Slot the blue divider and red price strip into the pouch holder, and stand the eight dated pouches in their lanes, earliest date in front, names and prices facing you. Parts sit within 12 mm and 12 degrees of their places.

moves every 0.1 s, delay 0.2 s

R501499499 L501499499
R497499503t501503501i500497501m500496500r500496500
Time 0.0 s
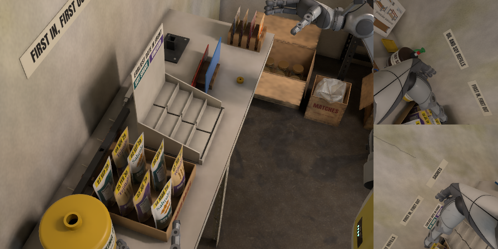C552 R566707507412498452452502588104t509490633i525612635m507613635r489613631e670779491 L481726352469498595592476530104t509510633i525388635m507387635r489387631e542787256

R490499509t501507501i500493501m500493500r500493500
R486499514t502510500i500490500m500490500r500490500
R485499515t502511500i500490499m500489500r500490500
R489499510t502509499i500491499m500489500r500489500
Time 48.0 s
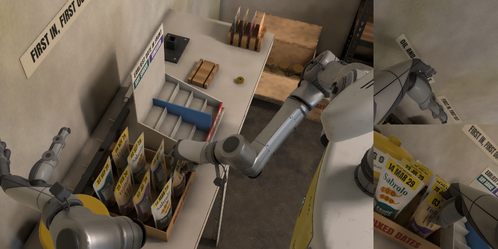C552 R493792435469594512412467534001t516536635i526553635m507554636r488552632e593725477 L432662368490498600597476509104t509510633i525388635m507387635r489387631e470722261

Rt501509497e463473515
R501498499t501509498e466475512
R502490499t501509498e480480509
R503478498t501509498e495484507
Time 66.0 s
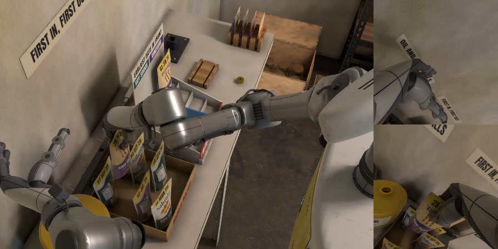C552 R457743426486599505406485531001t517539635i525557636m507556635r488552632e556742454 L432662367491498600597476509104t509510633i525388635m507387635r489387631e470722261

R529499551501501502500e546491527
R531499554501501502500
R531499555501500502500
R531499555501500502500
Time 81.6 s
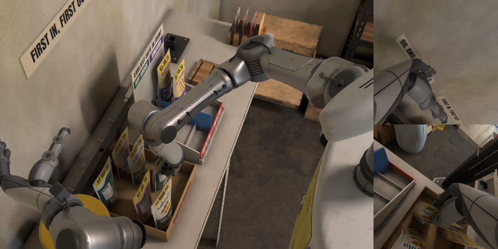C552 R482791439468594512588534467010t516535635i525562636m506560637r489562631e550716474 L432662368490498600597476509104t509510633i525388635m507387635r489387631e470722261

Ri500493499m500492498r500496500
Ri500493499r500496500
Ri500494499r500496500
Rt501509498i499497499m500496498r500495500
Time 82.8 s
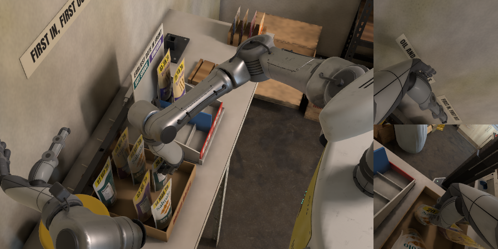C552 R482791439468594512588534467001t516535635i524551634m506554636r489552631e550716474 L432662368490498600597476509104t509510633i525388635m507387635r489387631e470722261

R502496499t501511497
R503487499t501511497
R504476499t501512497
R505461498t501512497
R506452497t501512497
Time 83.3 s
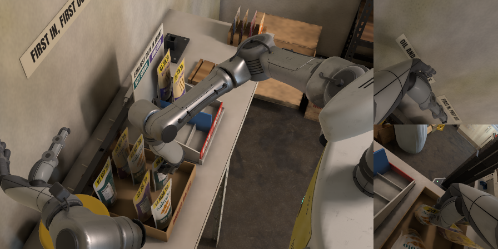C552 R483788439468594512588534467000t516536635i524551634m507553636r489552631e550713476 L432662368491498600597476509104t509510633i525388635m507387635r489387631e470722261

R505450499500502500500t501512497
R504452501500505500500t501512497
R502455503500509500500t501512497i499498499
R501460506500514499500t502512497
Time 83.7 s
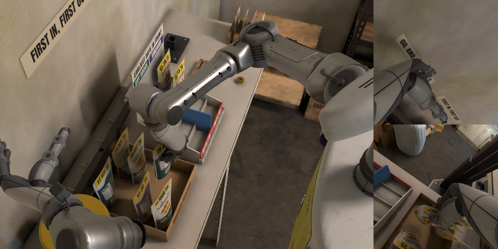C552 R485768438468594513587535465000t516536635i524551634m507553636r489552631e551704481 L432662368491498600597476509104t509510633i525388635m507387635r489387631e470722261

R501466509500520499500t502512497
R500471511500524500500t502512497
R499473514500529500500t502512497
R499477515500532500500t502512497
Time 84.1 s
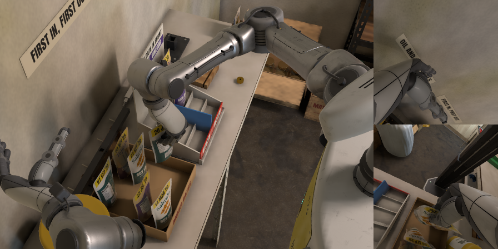C552 R485753442473594521577534445000t516536635i524551634m507553636r489552631e553696485 L432662368491498600597476509104t509510633i525388635m507387635r489387631e470722261

R499481516500533500500t502512497
R498486516500533500500t502512497
R497491516499533500500t502512497
R497496517498533500500t502512497
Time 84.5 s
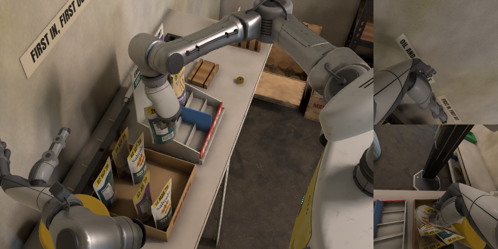C552 R485744449485594531543534416000t516535635i524551634m507553637r489552631e558692488 L432662368491498600597476509104t509510633i525388635m507387635r489387631e470722261

R497499517497534500500t502512497
R497500518496533501500t502512497
R497501518494533502500t502512497
R497503518492533503500t502512497
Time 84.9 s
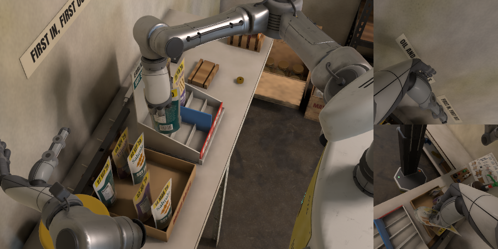C552 R484743457502595530496530405000t516535635i524551634m507553637r489552631e565691490 L432662368491498600597476509104t509510633i525388635m507387635r489387631e470722261

R498504519491533504500t502512497
R499505519491533506500t502512497
R499506518492533507500t502512497
R499506517493533508500t502512497
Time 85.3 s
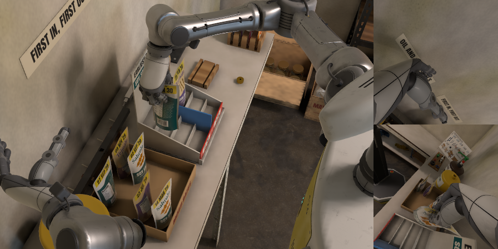C552 R482745465510598515449518416001t516535635i524551634m507553637r489552631e576692491 L432662368491498600597476509104t509510633i525388635m507387635r489387631e470722261

R499505517494534509500t502512497
R499506517495534510500t502512497
R499506516496533511500t502512497
R500506515497533512500t502512497
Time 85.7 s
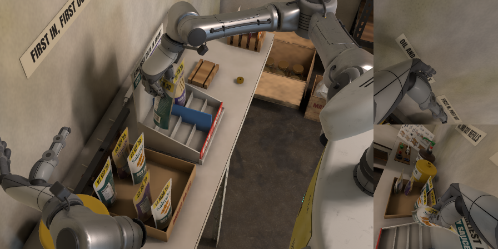C552 R481748473502600500413502451001t516535635i524551634m507553637r489552631e590695491 L432662368491498600597476509104t509510633i525388635m507387635r489387631e470722261

R500506514499532512500t502512497
R499506512501530511500t502512497e516551478
R499506511502527510500t502512497e509555473
R499507509502523508500t502512497
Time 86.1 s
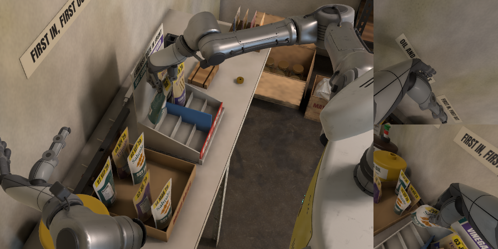C552 R480751481485599499401485498001t516535635i524551634m507553637r489552631e601708485 L432662368491498600597476509104t509510633i525388635m507387635r489387631e470722261

R499506506502518506500t502512497
R500505503502513505500t502512497
R500504501502508503500t502512497
R500502499502504501500
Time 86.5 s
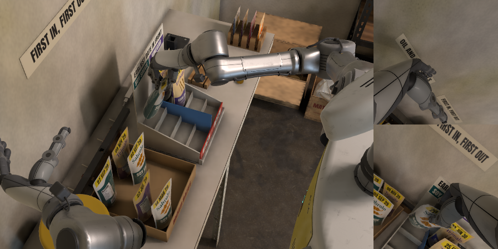C552 R479754485476597506407475528001t516535635i524551634m507553637r489552631e603725476 L432662368491498600597476509104t509510633i525388635m507387635r489387631e470722261

hold
R501499498
hold
hold
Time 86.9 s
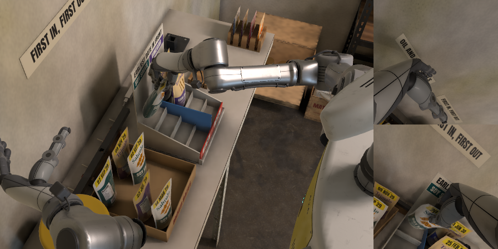C552 R479756486475596509409473533001t516535635i524551634m507553637r489552631e602728474 L432662368491498600597476509104t509510633i525388635m507387635r489387631e470722261

hold
hold
Rt502512497
R500498497
Rt502512497
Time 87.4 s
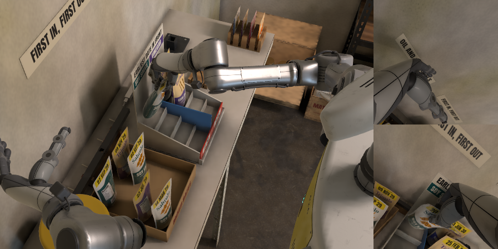C552 R479756486475596509409473533001t516535635i524551634m507553637r489552631e602728474 L432662368491498600597476509104t509510633i525388635m507387635r489387631e470722261

R501497498t502512497
Rt502512497
R501498499t502512497
Rt502512497
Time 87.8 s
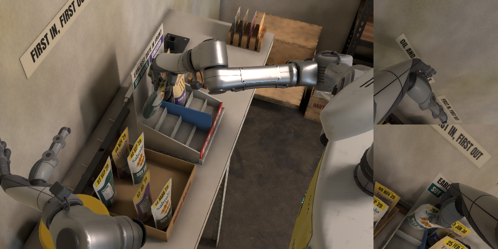C552 R478755485475596509409473533001t516535635i524551634m507553637r489552631e602728474 L432662368490498600597476509104t509510633i525388635m507387635r489387631e470722261

Rt502512497
Rt502512497
Rt502512497
Rt502512497
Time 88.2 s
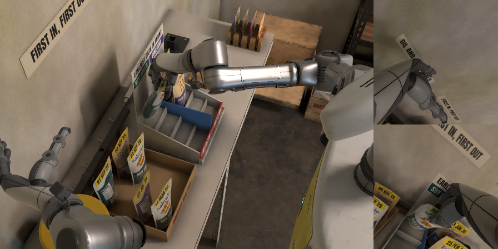C552 R478756485475596509409473533001t516535635i524551634m507553637r489552631e602728474 L432662368490498600597476509104t509510633i525388635m507387635r489387631e470722261

Rt502512497
Rt502512497
Rt502512497
Rt502512497
Rt502512497
Rt502512497
Rt502512497
Rt502512497
Rt502512497
Rt502512497
Rt502512497
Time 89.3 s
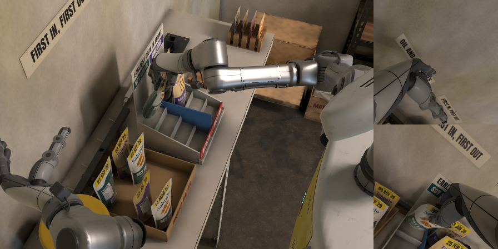C552 R478756485475596509409473533001t516535635i524551634m507553637r489552631e602728474 L432662368490498600597476509104t509510633i525388635m507387635r489387631e470722261

Rt502512497
Rt502512497
Rt502512497
Rt502512497
Rt502512497
Rt502512497
Rt502512497
Rt502512497
Rt502512497
Rt502512497
Rt502512497
Rt502512497
Rt502512497
Rt502512497
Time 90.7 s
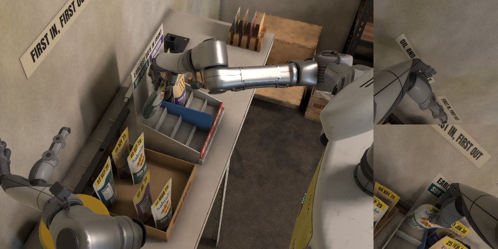C552 R478756485475596509409473533000t516535635i524551634m507553637r489552631e602728474 L432662368490498600597476509104t509510633i525388635m507387635r489387631e470722261

Rt502512497
Rt502512497
Rt502512497
Rt502512497
Rt502512497
Rt502512497
Rt502512497
Rt502512497
Rt502512497
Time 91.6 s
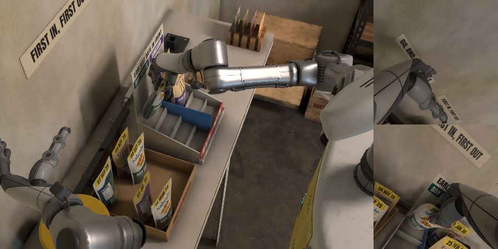C552 R478756485475596509409473533000t516535635i524551634m507553637r489552631e602728474 L432662368490498600597476509104t509510633i525388635m507387635r489387631e470722261

Rt502512497
Rt502512497
Rt502512497
Rt502512497
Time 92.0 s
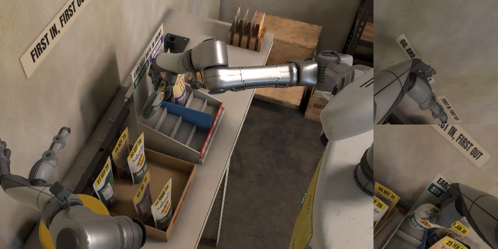C552 R478756485475596509409473533000t516536635i524551634m507553637r489552631e602728474 L432662368490498600597476509104t509510633i525388635m507387635r489387631e470722261

Rt502512497
Rt502512497
Rt502512497
Rt502512497
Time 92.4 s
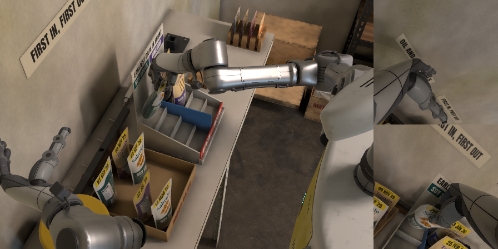C552 R478756485475596509409473533000t516536635i524551634m507553637r489552631e602728474 L432662368490498600597476509104t509510633i525388635m507387635r489387631e470722261

Rt502512497
Rt502512497
Rt502512497
Rt502512497i500497499
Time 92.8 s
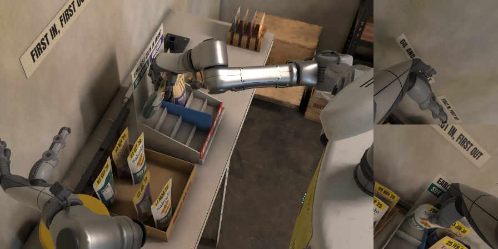C552 R478756485475596509409473533000t516536635i524551635m507553636r489552631e602728474 L432662368490498600597476509104t509510633i525388635m507387635r489387631e470722261

Rt502512497
Rt502512497
hold
hold
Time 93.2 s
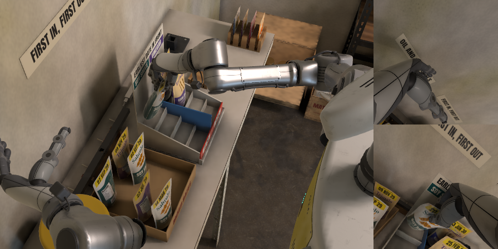C552 R478756485475596509409473533000t516536635i525552635m507553636r489552631e602728474 L432662368490498600597476509104t509510633i525388635m507387635r489387631e470722261

hold
Rt501512497
Rt501511497
Rt501511497
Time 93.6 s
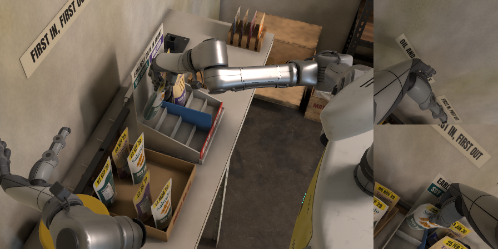C552 R478756485475596509409473533000t516537635i525552635m507553637r489552631e602728474 L432662368490498600597476509104t509510633i525388635m507387635r489387631e470722261

Rt501511497
Rt501511497
Rt501511497
Rt501511497
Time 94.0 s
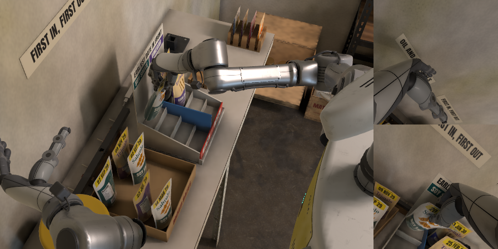C552 R478756485475596509409473533000t516537635i525552635m507553636r489552631e602728474 L432662368490498600597476509104t509510633i525388635m507387635r489387631e470722261

Rt501511497
Rt501511497
Rt501511497
Rt501511497
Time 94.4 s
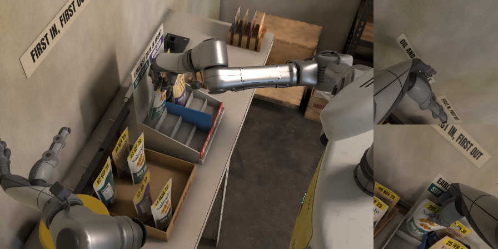C552 R478756486475596509409473533000t516538635i525552635m507553636r489552631e602728474 L432662368490498600597476509104t509510633i525388635m507387635r489387631e470722261

Rt501511497
Rt501511497
Rt501511497
Rt501510497
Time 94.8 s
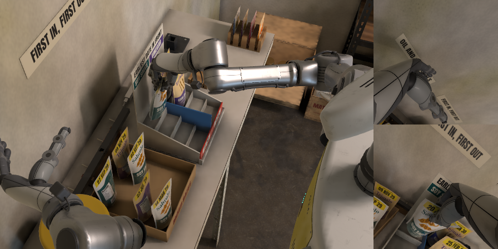C552 R478756485475596509409473533000t516538635i525552635m507553636r489552631e602728474 L432662368490498600597476509104t509510633i525388635m507387635r489387631e470722261

hold
Rt501510497
Rt501510497
Rt501510497
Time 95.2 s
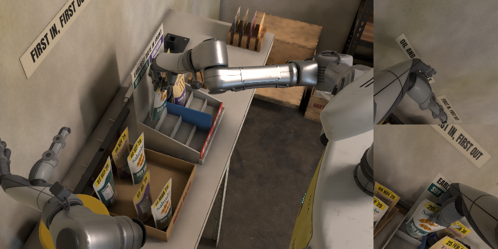C552 R478756485475596509409473533000t516538635i525552635m507552636r489552631e602728474 L432662368490498600597476509104t509510633i525388635m507387635r489387631e470722261

R499499499500500501500t501510497
R497500499501500502500t501510497
R494501498502500504500t501510497
R492503498502500505500t501510497
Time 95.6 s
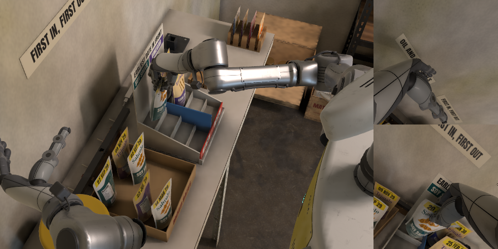C552 R478756486474596509410472532000t516538635i525552635m507552636r489552631e602729473 L432662368490498600597476509104t509510633i525388635m507387635r489387631e470722261

R491504498502501505500t501510497
R493504498t501510497
R497505498501500502500
R499507499
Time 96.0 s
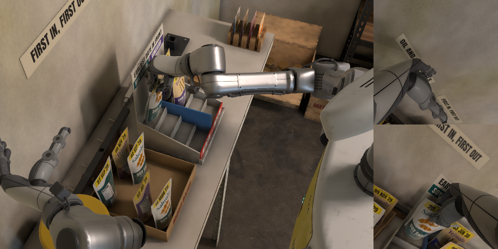C552 R474758485468594512412466532000t516538635i525553635m507552636r489552631e600734469 L432662368490498600597476509104t509510633i525388635m507387635r489387631e470722261

R500510501
R500513502
R501514501
R502514501
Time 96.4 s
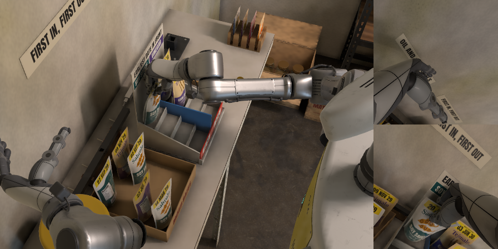C552 R473762486467593512412465532000t516538635i525553635m507552636r489552631e599736467 L432662368491498600597476509104t509510633i525388635m507387635r489387631e470722261

R502512501
R502510501
R502506500t501511497
R502504500t501510497
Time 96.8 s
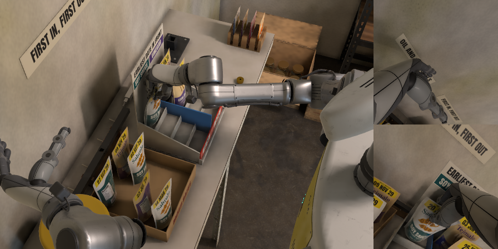C552 R473768487466593513412464532000t516538635i525552635m507552636r489552631e600738465 L432662368490498600597476509104t509510633i525388635m507387635r489387631e470722261

Rt501510498
hold
hold
Rt501510497
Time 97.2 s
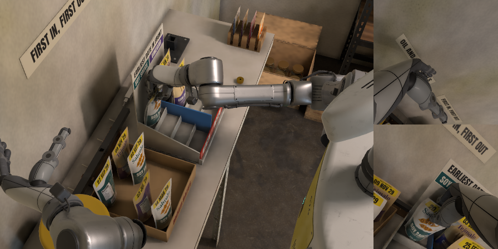C552 R473769487466593513412464532000t516538635i525553635m507552636r489552631e600738465 L432662368490498600597476509104t509510633i525388635m507387635r489387631e470722261

Rt501510497
Rt501510497
Rt501510497
Rt501510497
Rt501510497
R501501499t501510497
R501498499
R501494499t501510498
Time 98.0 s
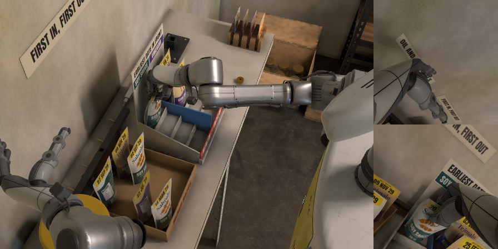C552 R473769487467593513412464532000t517539635i525553635m507553636r489552631e600738465 L432662368490498600597476509104t509510633i525388635m507387635r489387631e470722261

R501491499t501510498
R501489499500499500500t501510498
R501491500500496500500t501510497
R501495500500492500500t501510497i498495498
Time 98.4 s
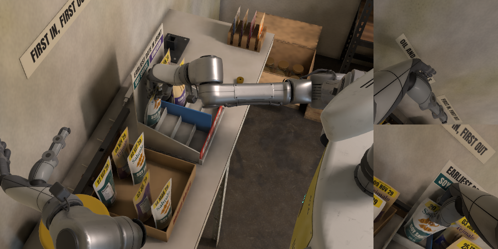C552 R473766487467594512412465532000t517539635i525553635m507553636r489552631e600737466 L432662368490498600597476509104t509510633i525388635m507387635r489387631e470722261

R502497501500490500500t501510497
R502499500500491501500t501510497
R501503500500494501500t501510497
R501507499t501511497
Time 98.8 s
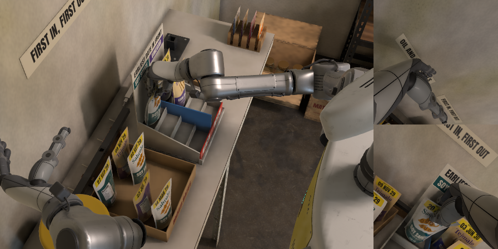C552 R473765488466594509409465521000t516538635i525553635m507552636r489552631e602730472 L432662368490498600597476509104t509510633i525388635m507387635r489387631e470722261

R500507498t501511497
R501507498t501511497
R501505498t501511497
Rt501511497
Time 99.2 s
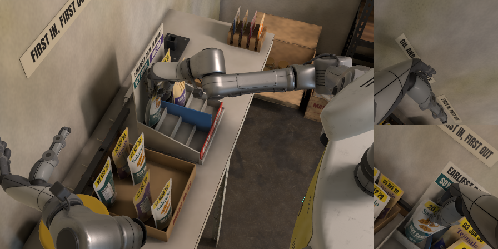C552 R473768488465593507408464518000t516538635i525553635m507552636r489552631e602730472 L432662368490498600597476509104t509510633i525388635m507387635r489387631e470722261

Rt501511497
Rt501511497
Rt501510497
Rt501511497
Rt501511497
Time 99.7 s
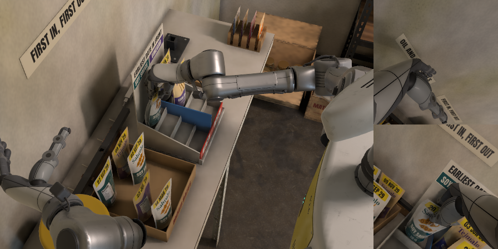C552 R473769488465593507408464518000t516538635i524552635m507552636r489552631e602730472 L432662368490498600597476509104t509510633i525388635m507387635r489387631e470722261

Rt501511497
Rt501511497
Rt501511497
R501502499t501510497
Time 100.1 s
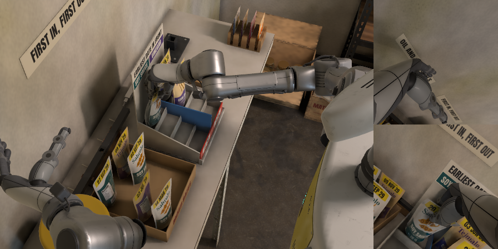C552 R473769488465593507408464518000t516538635i525553635m507552636r489552631e602730472 L432662368491498600597476509104t509510633i525388635m507387635r489387631e470722261

R502501498t501508498i500498499m500500499r499502501
R505500497t500500499i501510502m500509500r499511501
R507500497t499493499i500516501m500517500r500516501
R507500497t498490499i501519500r500517499
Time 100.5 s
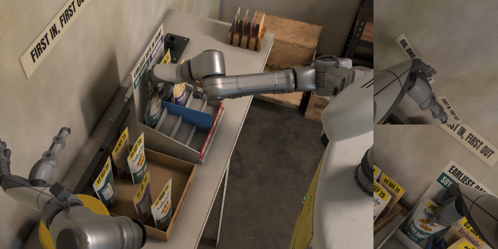C552 R474768487465593507408464518000t517539635i525554635m507555636r488555632e603730472 L432662368491498600597476509104t509510633i525388635m507387635r489387631e470722261

R505500498t498489500i499516498m499514499
Rt499494500i500509498m499510499r500506499
Rt500499500i500502500m499509499
Ri500498500
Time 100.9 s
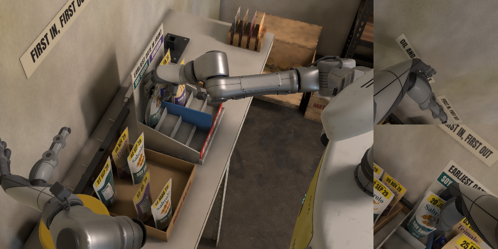C552 R476769487465593507408464518027t515528634i525574635m506569634r488572631e605730471 L432662368491498600597476509104t509510633i525388635m507387635r489387631e470722261

Rm500508500
Rm500508501
Rm500508502
R498497499
Rm500508502
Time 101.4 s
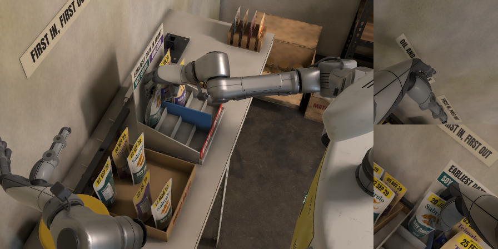C552 R477769487464593508409464518027t515529634i525572635m506571634r489573631e605731471 L432662368491498600597476509104t509510633i525388635m507387635r489387631e470722261

hold
hold
R498487499t499496500i500504500m500512501r500504500
R498474499t499492500i500508500m500516500r500508500
R498458500t499491500i500509500m500519500r500509500
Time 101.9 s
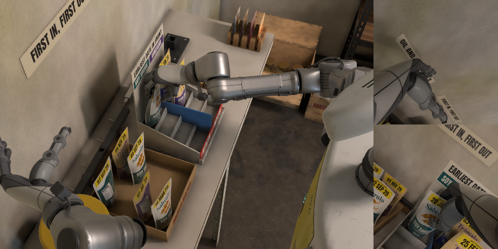C552 R477769487464593507409464518028t515529634i525572635m506573635r489573631e605730471 L432662368491498600597476509104t509510633i525388635m507387635r489387631e470722261

R497445500m500519500
R496437500m500518500
R495436499499499498500m499516499e491453530
R492445496499494495500e487444532
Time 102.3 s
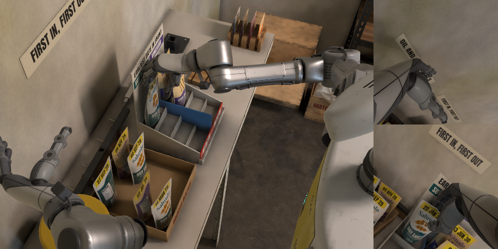C552 R477751487464593508409463518044t514520634i525581635m507580635r489582631e606720478 L433661368491498600597476509104t509510633i525388635m507387635r489387631e470722261

R489457492499487492500e482440529
R486474485499478486500m500508501
R485485478500469482500m501494501e458440521
R484491472503463480500m501489501e442460512
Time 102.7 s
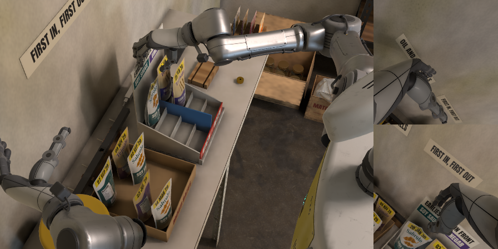C552 R473731484471596503405471506052t514520634i525582635m506594634r489582631e598696490 L432662368490498600597475509104t509510633i525388635m507387635r489387631e470722261

R481494466506457478500m500489500e425482502
R478499462510454478500m500493500
R477504460513454480500
R479509460515455485500
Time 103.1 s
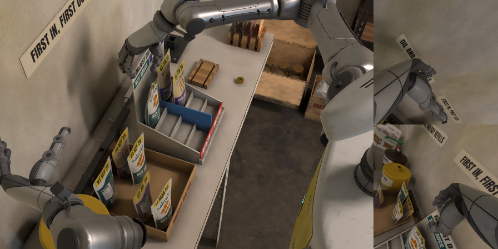C552 R467729472501600502413502451047t513519634i525582635m506584635r489582631e570685492 L432662368490498600597476509104t509510633i525388635m507387635r489387631e470722261

R481512461514455490500
R484514462511455494500
R485515463507455497500
R485516466504455499500
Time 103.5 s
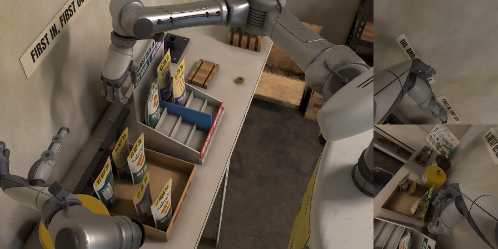C552 R458735457511595528465530411046t513519634i525582635m507582635r489582631e541687482 L432662368490498600597475509104t509510633i525388635m507387635r489387631e470722261

R484517467501456500500
R484516467500456501500
R484516468500456501500
R484516468500456500500
